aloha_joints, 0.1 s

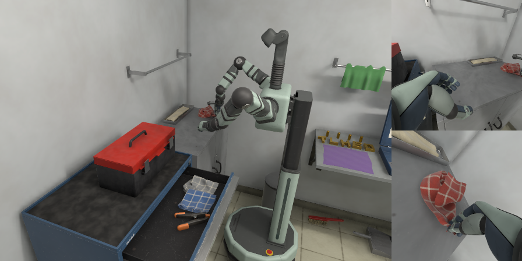R joints 123 22 22 108 60 7 52, 479 -343 945, -1 0 -100, 37 -93 0, 0, tips 12 34 106, 17 44 106, 3 42 106, -11 38 102. L joints 161 55 -16 142 -19 6 -27, 391 163 1065, -1 -77 -64, -100 0 1, 49, tips 12 -8 104, 18 -70 105, 3 -70 105, -10 -71 102. Torso joints 798. Base. Camera -22 1515 1734, 30 -85 -44, -94 -35 2
[2.803, 0.953, -0.273, 2.470, -0.325, 0.113, -0.478, 0.61, 0.012, -0.008, 0.104, 0.018, -0.070, 0.105, 0.003, -0.070, 0.105, -0.010, -0.071, 0.102, 2.148, 0.376, 0.381, 1.887, 1.052, 0.130, 0.900, 0.00, 0.012, 0.034, 0.106, 0.017, 0.044, 0.106, 0.003, 0.042, 0.106, -0.011, 0.038, 0.102, 0.798, 0.000, 0.000, 0.000]

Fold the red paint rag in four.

[2.802, 0.953, -0.272, 2.470, -0.325, 0.114, -0.478, 0.61, 0.012, -0.009, 0.104, 0.018, -0.070, 0.105, 0.003, -0.071, 0.105, -0.010, -0.071, 0.102, 2.185, 0.374, 0.388, 1.899, 1.065, 0.101, 0.893, 0.00, 0.015, 0.062, 0.094, 0.016, 0.027, 0.099, 0.004, 0.035, 0.101, -0.011, 0.038, 0.102, 0.798, 0.000, 0.000, 0.000]
